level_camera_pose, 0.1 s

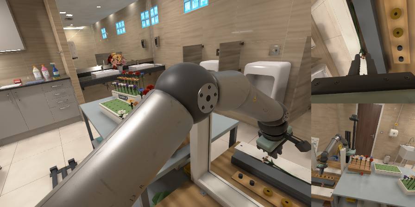R 411 419 458, 39 89 23, -83 45 -33, 14. Base. Camera 566, -4 35 93, 99 10 0
R603605365539589523417545467014 B500500500

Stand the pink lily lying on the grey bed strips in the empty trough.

R609614370540589523422546459014
